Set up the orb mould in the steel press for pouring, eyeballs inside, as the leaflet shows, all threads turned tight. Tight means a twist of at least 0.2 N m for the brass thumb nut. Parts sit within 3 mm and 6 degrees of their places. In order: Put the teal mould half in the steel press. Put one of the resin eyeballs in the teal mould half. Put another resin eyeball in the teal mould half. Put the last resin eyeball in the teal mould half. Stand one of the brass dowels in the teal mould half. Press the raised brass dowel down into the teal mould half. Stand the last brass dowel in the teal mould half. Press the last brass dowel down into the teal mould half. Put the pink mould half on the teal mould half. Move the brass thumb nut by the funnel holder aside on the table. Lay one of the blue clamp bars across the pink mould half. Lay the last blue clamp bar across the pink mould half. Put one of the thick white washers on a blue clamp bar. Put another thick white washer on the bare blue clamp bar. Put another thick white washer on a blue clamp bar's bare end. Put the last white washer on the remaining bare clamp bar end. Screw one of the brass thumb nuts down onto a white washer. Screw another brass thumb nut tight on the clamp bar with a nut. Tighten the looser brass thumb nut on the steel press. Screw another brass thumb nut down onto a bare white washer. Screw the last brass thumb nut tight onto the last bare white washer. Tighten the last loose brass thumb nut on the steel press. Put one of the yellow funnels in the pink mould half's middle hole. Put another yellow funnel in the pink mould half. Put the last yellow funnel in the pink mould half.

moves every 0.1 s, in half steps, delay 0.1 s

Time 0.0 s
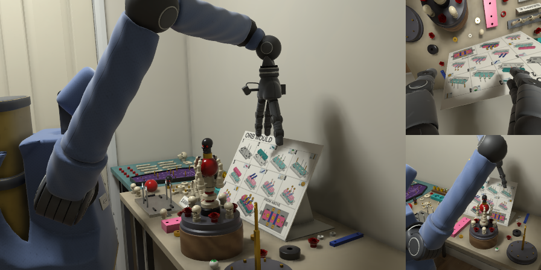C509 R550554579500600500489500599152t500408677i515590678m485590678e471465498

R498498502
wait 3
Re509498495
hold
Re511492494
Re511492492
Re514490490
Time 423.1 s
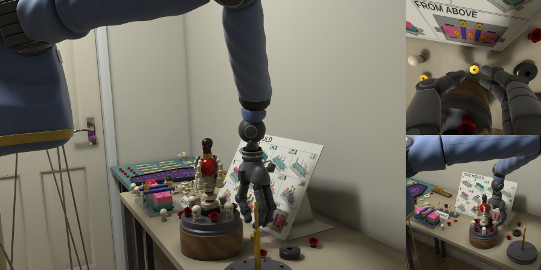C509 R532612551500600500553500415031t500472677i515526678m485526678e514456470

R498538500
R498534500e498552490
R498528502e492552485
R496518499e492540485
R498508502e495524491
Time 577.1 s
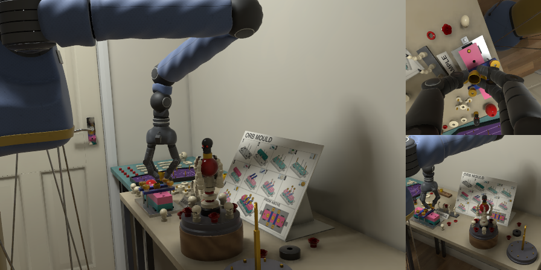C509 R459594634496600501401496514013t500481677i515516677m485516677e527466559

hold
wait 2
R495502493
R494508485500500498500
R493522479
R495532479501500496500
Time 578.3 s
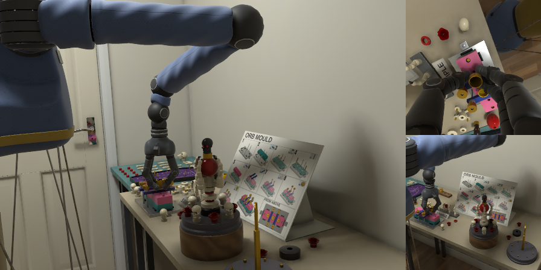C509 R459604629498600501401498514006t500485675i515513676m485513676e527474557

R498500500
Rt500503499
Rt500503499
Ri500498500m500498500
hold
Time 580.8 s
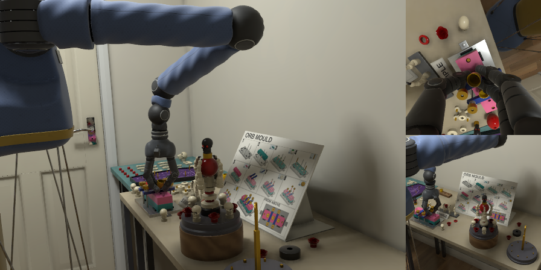C509 R459604629497600502401497514004t500486676i515513678m485512677e527474556

R504498501
Rt500498500i500501500m500502501
Rt500498501i500502500m500502501
R498500502t500497501i500503500m500503501
hold
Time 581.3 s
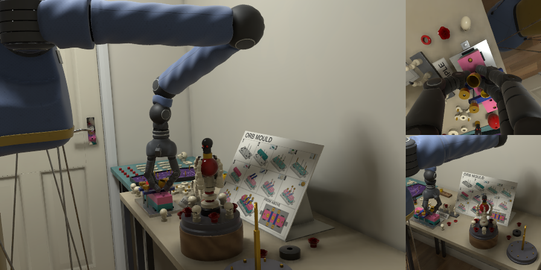C509 R460604629497600502401497514008t500484676i515515678m485514677e527474556

Rm500504501
Rt500499500m500504501
Rm500505501
hold
Rm500505502
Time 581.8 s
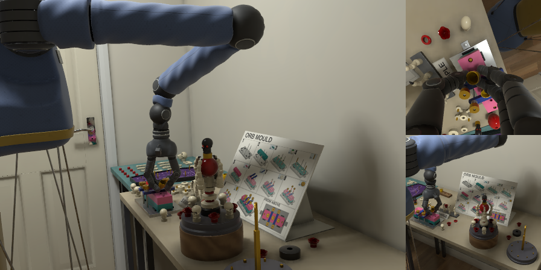C509 R460604630497600502401497514011t500482677i515517678m485515677e527474556

hold
hold
hold
Rm500505502
hold
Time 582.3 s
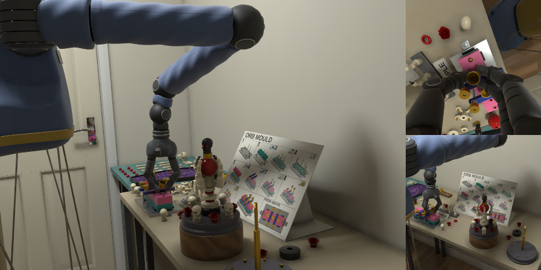C509 R460604630497600502401497514012t500482677i515517678m485516677e527474556

R496498499498506500500
R496496499498514500500m500505503
R494494499500522500500
R494496497500530500500
R494498497500536498500m500501500
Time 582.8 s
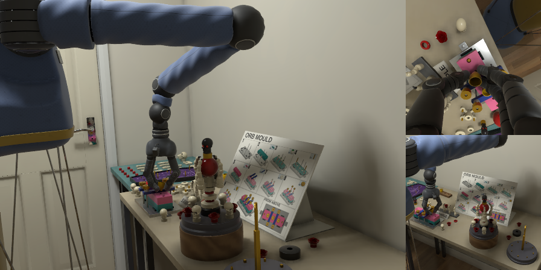C509 R459603629498600502404497529014t500482677i515517678m485520680e527474555

R496498499498538498500m500498499e503504496
R494498499498538500500
R494498499500536500500m500497499
R494498497500536500500m500497499
R496498497500536500500
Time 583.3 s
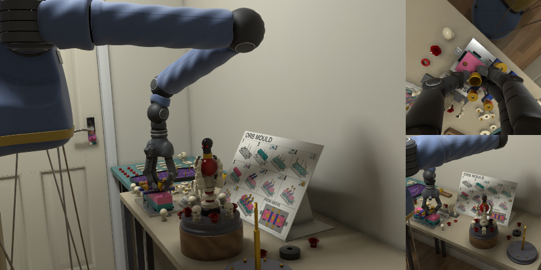C509 R459603628499600503420497560014t500482677i515517678m485519679e527476554

R496498497500536500500e499504494
R494498497498536500500m500498499
R494498497498536500500m500497499
R494500499500536500500
R496502499500534500500t500501499m500497498
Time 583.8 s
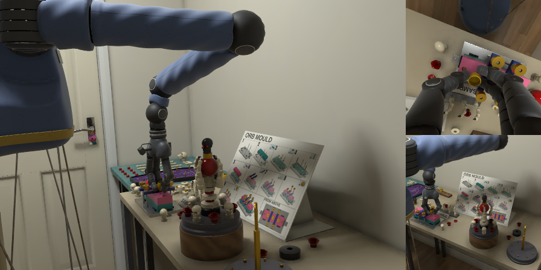C509 R458603627500600502441498581013t500481677i515517678m485517679e527477554

R496502497500532500500
R496504497500526500500
R496504499500518500500
R496504501500510500500t500502500m500498500
R498504502i500498500m500499500
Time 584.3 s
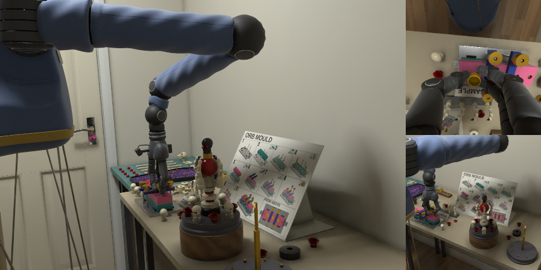C509 R458605627500600503462497592013t500481676i515517678m485517677e527481553

Rt500505498i500495498m500497499
R498500500t500506497i500495498m500495498
Rt500502499i500499499m500498499
Rt500498501i500503501m500501500
Rt500497501i500504501
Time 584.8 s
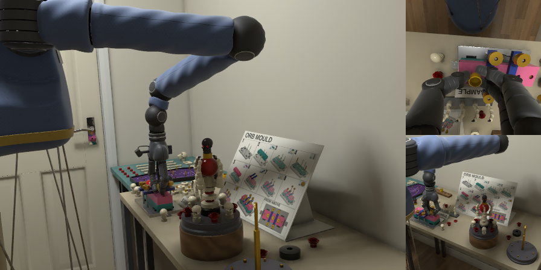C509 R458606627500600503462497593010t500483676i515514677m485517678e527482552

hold
hold
hold
hold
Rt500498500i500502500m500502500
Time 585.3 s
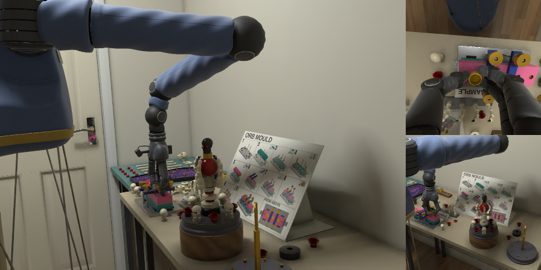C509 R458606627500600503462497593015t500481677i515517678m485518678e527481552

hold
hold
hold
hold
hold
Rt500498500i500503500m500504501
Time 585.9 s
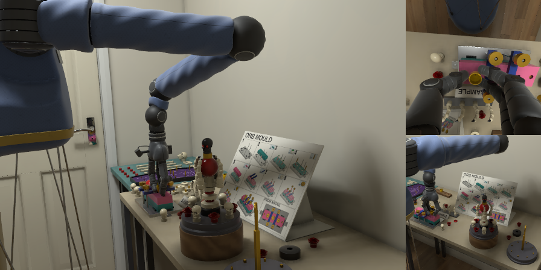C509 R458605627500600503462497593018t500479677i515519678m485519678e527481552

hold
Rm500505501
Ri500503501
Rm500505501
R495496503i500503501
R495492503m500505501
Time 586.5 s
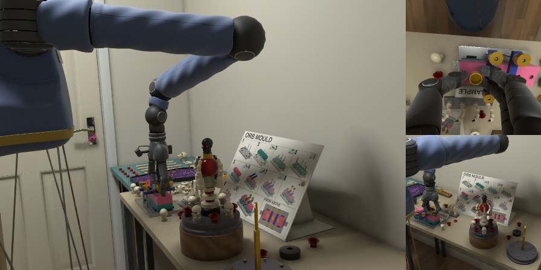C509 R458605627500600503462497593022t500477677i515521678m485521678e527481552

R497490504i500503501
R497488504e500486502
R498488502i500500499m500501500
R498488502i500499500m500498500
R498490500
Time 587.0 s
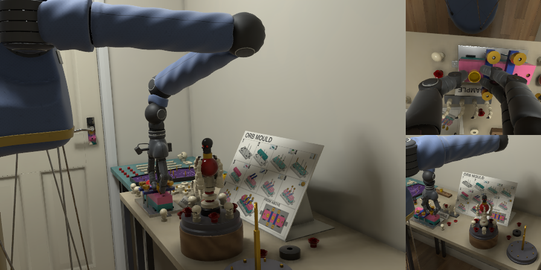C509 R458603627500600503462497593025t500477677i515523679m485525679e527479553

Ri500499500m500497500
R498496502
hold
hold
hold
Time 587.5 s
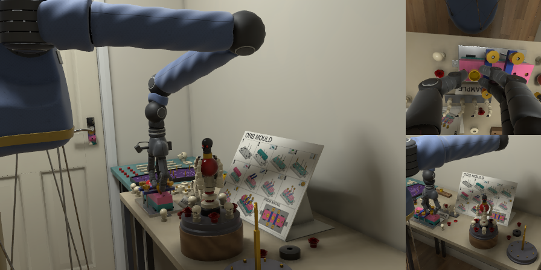C509 R458602627500600503462497593023t500477677i515522678m485522678e527478553

Rt500505500i500495500m500494500
hold
Rt500505500i500495500m500494500
Rt500501499i500499499m500498499
Rt500504498i500497498m500497498
Rt500508496i500494497m500494497
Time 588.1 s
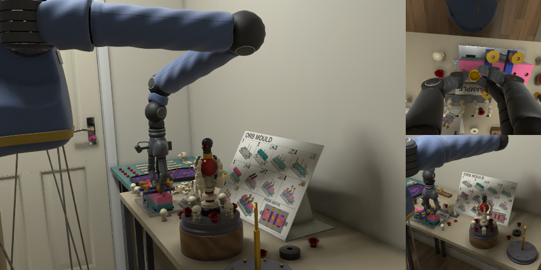C509 R458602627500600503462497593015t500480677i515518678m485517679e527478553

Rt500510496i500493498m500493497
hold
hold
R498496502
R498492502
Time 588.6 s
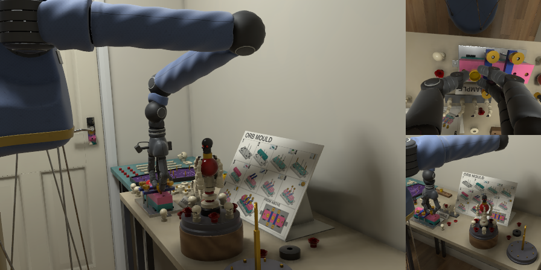C509 R458602627500600503462497593013t500482676i515518678m485517678e527478553

R497492504
R497494508
R496498512
R498498512
R499498508
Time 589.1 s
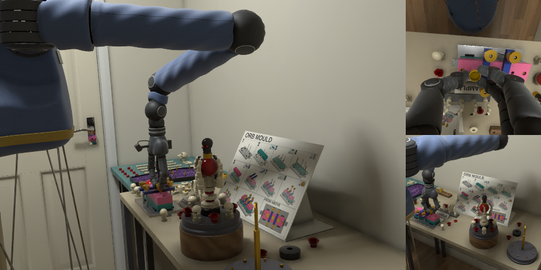C509 R458601629500600503462497593013t500482676i515518678m485517678e527477555

R497498504
hold
hold
hold
R498500502
hold
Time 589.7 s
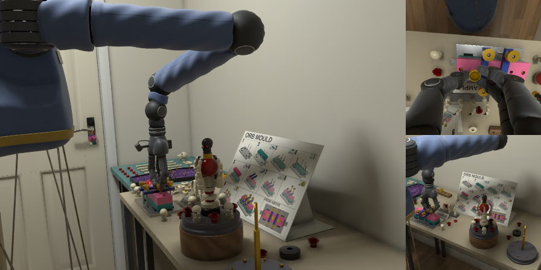C509 R458601629500600503462497593013t500482676i515518678m485517678e527477555

R496502501
R496502501
R498504500
R498504500
R498504502
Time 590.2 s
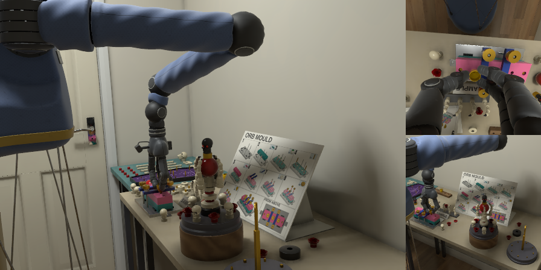C509 R458602629500600503462497593013t500482676i515518678m485517678e527478555

R496504501
hold
R498502500
hold
hold
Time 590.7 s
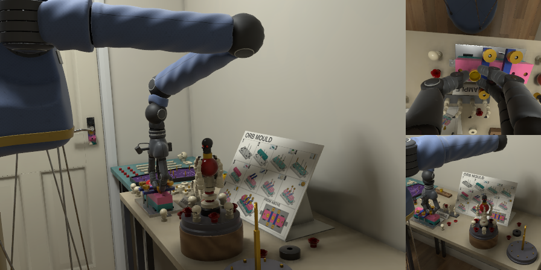C509 R458604629500600503462497593013t500482676i515518678m485517678e527479555

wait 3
Rt500504499i500497499m500497499
Rt500499500i500499500m500499500
Rt500498500i500502500m500502500
Rt500497500i500503500m500503500
Ri500504500m500504500
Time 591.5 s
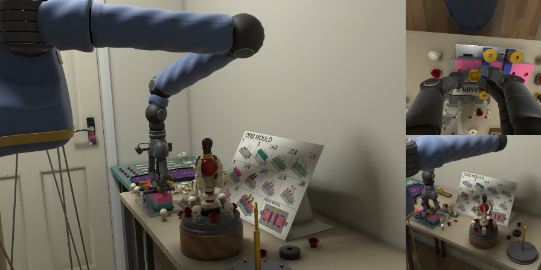C509 R458604629500600503462497593016t500479676i515519678m485518678e527480555

Rt500498500
Rm500503500
Rt500498500i500501500
Ri500501500m500502500
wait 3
R496486501
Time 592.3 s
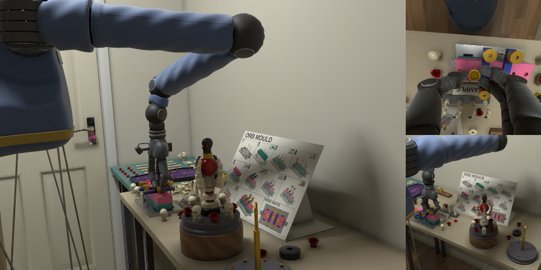C509 R458604629500600503462497593024t500476676i515523678m485523678e527480555

R496472501t500496500i500504500m500503500
R498458502
R501454504i500503500m500503500
R509462518
R521478534e499476508
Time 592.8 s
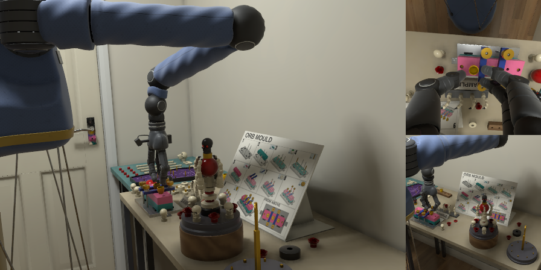C509 R458595630500600503462497593031t500472676i515526678m485526678e527474555

R540490555
R554494571
R561498580
R564500585e493496531
R564504587
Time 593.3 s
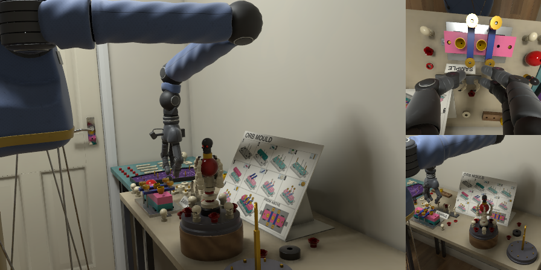C509 R471594647500600503462498593031t500472676i515526678m485526678e526470560

R564508587
R564512585
R566510585e487508547
R564510585e486504550
R562512584e482506554
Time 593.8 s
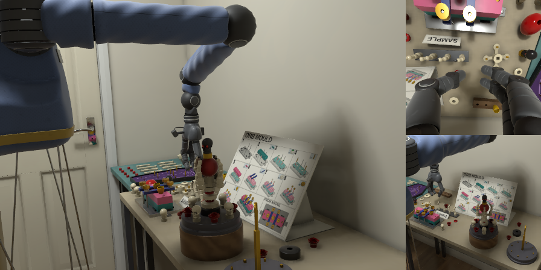C509 R489596669499600502462498593031t500472676i515526678m485526678e523471572

R564514585e479512557
R566510587502500500500e476508561
R564516585
R564510585
R562508584
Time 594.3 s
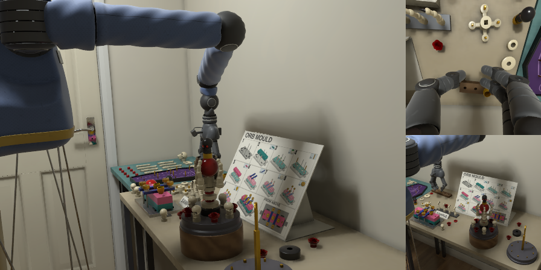C509 R509600694498600502462497593031t500472676i515526678m485526678e516474592

R557510578
R549508566
R537506550
R523506534
R513506520
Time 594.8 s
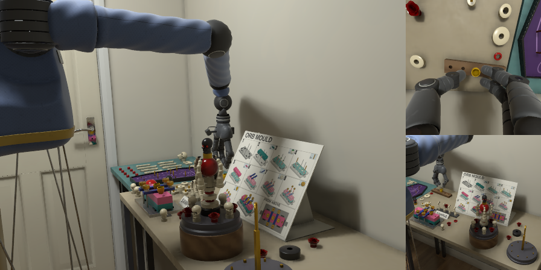C509 R520603709498600502462497593032t500472676i515526678m485526678e508477605

hold
hold
hold
R498498500
hold
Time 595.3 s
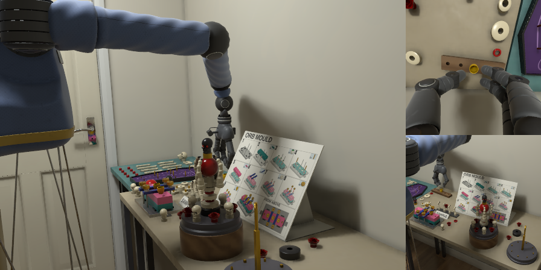C509 R522603711499600503462497593032t500472676i515526678m485526678e506478608

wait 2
R498508500e493504507
R498518502
R498530502
R498538500
R498536500
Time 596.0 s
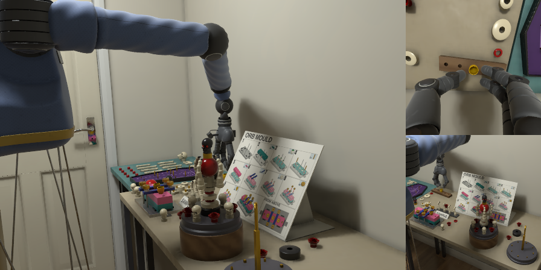C509 R522609711499600503462497593032t500472676i515526678m485526678e505482609

R498526500
R498518500
R496510499
hold
R498498500
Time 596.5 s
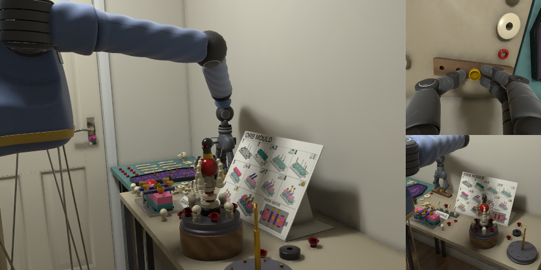C509 R522615711499600503463497593032t500472676i515526678m485526678e504485610

Rt500503500i500496500m500496500
Rt500511500i500489500m500489500
Ri500489500m500489500
Rt500501500i500499500m500499500
Rt500502499i500498499m500498499
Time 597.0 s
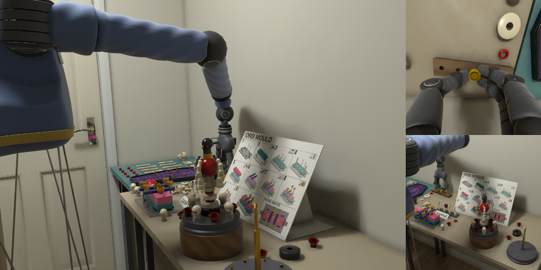C509 R522615711499600503462497593017t500479677i515518679m485519679e504485610

Rt500506497i500495497m500495497
Rt500509496i500493497m500493497
Rt500508497
Ri500494499m500493499
Rm500493498
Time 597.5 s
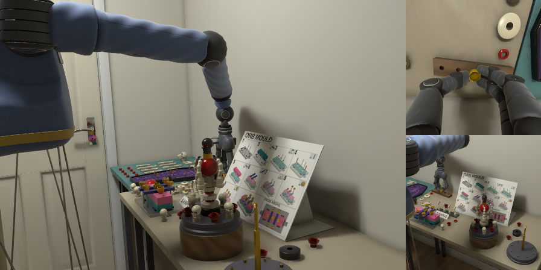C509 R522615711499600503462497593014t500481675i515517677m485518677e504485610

hold
hold
hold
hold
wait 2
R498490498
